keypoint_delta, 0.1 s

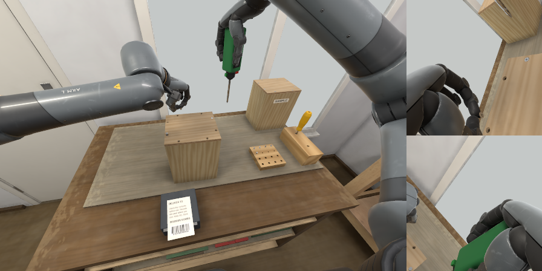R 72 127 463, 2 100 2, -42 -1 91, 35, tips 10 21 123, 26 70 124, 6 74 124, -15 75 121. L -87 288 456, -11 98 19, -51 11 -86, 0, tips 17 -38 108, 24 -52 110, 6 -44 65, -13 -42 58. Base. Head -8 43. Camera 574, 0 68 73, 100 0 0

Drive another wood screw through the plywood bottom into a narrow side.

R500499499493499514506500487t509547479i498474490m500484495r501493499 L482494506529503482527503483t501495498i500505497m500500500r500501501 B500500500
